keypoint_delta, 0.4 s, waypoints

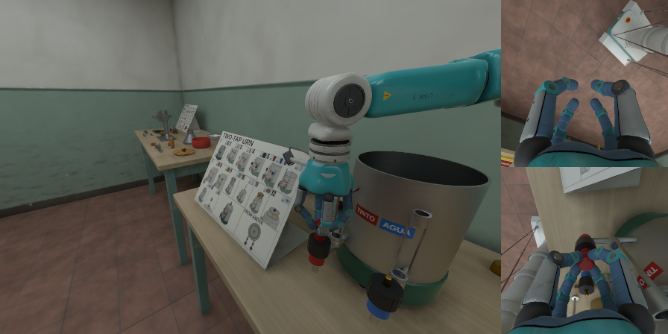R 128 220 285, 3 100 -1, 98 -3 -20, 16, tips 0 -12 123, 16 0 122, 0 17 122, -14 0 123. L -446 65 -34, 1 100 0, 91 -1 42, 30, tips 0 22 123, 22 0 123, 0 -22 123, -22 0 123. Base. Camera 397, 0 35 94, 100 0 0

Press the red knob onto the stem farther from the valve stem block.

R500508500515500497487500503t499527480i464502469m498461467r538502466 L499500500506499501497499499t500500500i500500500m500500500r500500500 B501500500
